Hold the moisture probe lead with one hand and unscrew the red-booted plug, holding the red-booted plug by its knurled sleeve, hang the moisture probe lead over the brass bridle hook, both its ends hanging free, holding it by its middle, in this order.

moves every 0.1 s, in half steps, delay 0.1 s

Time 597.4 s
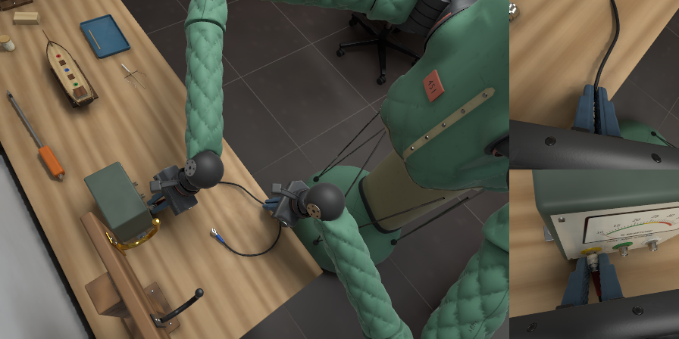C564 R459714322435575488447466578014e498632448 L535715326453585525547500588004e631720223

R502494504568498546500
R503494501556498539500
R503494501541500528510
R503496501522500515509
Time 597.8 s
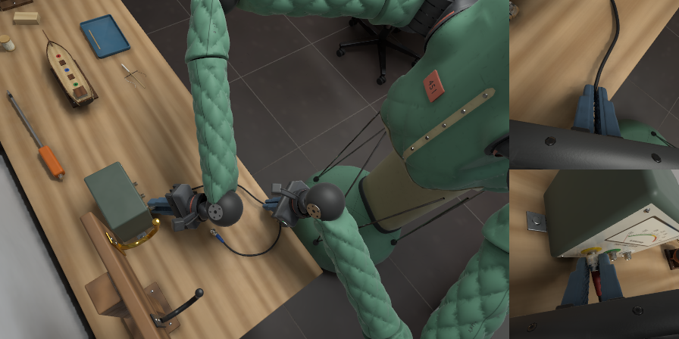C564 R459714323413546519467419548014e497624421 L535715326453585525547500588004e631720223

hold
hold
R501498502493498494500
R501498502474498481500e495506544
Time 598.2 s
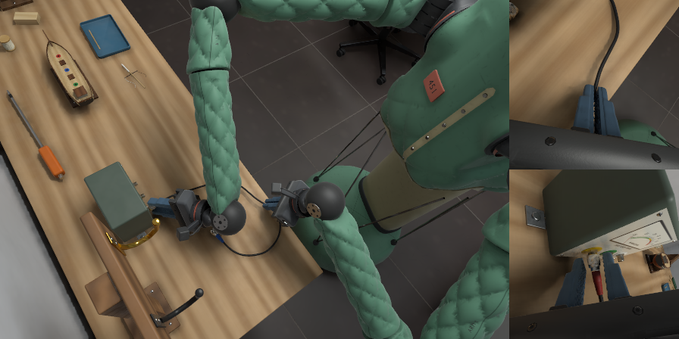C564 R459714323411538523473412540023e497624416 L535715327453585525547500588004e631720223

R501500502452500466500
R503500501433500451500
R504502500418500442500
R504498498413500440500e517564654
